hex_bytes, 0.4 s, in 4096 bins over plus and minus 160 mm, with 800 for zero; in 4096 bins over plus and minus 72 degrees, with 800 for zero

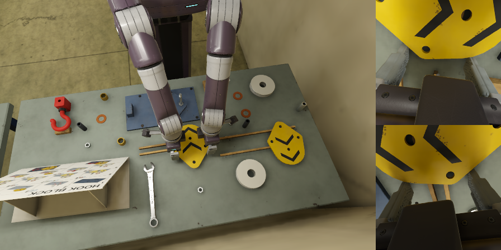R -60 794 255, -2 100 1, 15 1 -99, 94. L 78 794 277, 1 100 0, -16 0 99, 94. Base. Camera 816, 0 92 40, 100 0 0

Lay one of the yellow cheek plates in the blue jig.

81D80A76C800800800000815808760800800800000800800800
